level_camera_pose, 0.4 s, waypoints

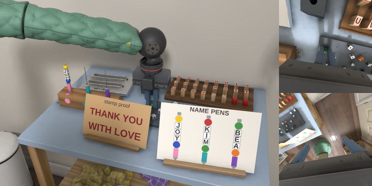R 357 225 442, 0 100 0, 85 0 -52, 110. L 23 525 760, 0 100 -1, 94 -1 -33, 14. Camera 553, -2 54 84, 100 3 0
R589556361500600500585500448110 L506631440500600499594499467014

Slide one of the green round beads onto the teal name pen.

L505627440500600499595499467000
